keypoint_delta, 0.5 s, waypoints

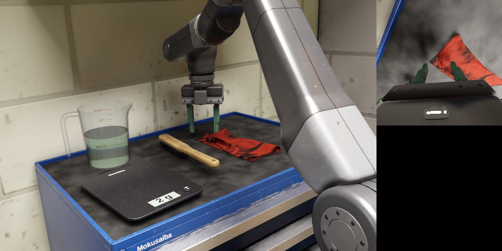R 27 307 1004, 0 100 0, 98 0 -18, 57. Camera 343, -2 28 96, 100 6 0

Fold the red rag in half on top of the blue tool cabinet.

R497498501496500501504500500
